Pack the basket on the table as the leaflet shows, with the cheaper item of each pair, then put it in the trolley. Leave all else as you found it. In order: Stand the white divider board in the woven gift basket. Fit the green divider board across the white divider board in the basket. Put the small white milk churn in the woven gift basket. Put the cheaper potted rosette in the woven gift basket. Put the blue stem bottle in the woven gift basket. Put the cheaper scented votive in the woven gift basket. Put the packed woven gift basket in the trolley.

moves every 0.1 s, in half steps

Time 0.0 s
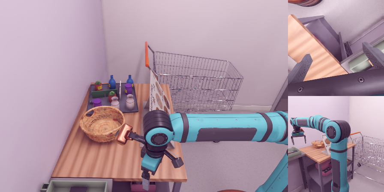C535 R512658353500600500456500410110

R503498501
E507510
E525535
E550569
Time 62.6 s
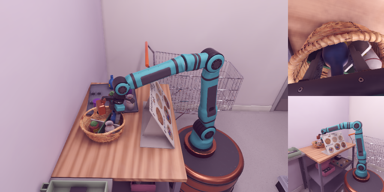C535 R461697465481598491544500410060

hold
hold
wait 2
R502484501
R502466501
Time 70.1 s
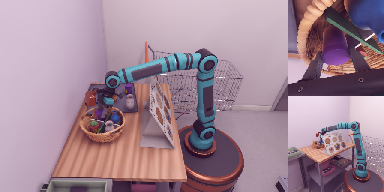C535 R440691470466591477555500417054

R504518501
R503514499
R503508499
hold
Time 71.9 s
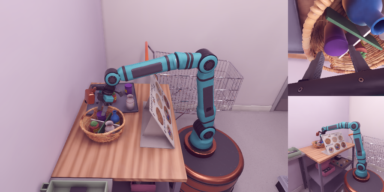C535 R441686472469593480549497413053

R517454526498530480495
R518468530498534478500
R517476530499534479496
R520482530499534480500
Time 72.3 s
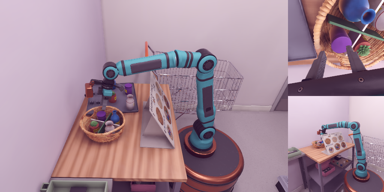C535 R443680477477596484529491405044

R520486528499534478496
R521490529498534479500
R518492529498534479495
R520494529499534480500
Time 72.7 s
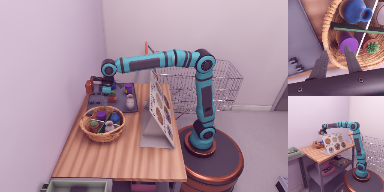C535 R446679482487598486507487401035

R519494528498534478497
R519496527499532480500
R516496524498530482500
R513496515499520488500
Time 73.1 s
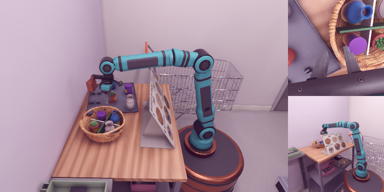C535 R449679486495599487487487402032

hold
hold
hold
R502510500
R502522500
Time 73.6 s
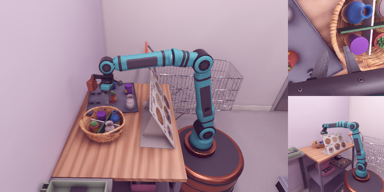C535 R450679487498599487483487402032

R501542496
R501554494502500500500
R503564491
R501564492
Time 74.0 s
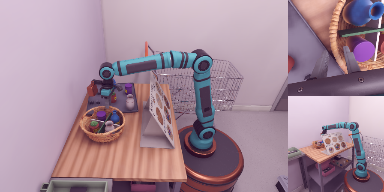C535 R449689485498599488483488402032

R501558494
R501550496
R502540498
R504528497
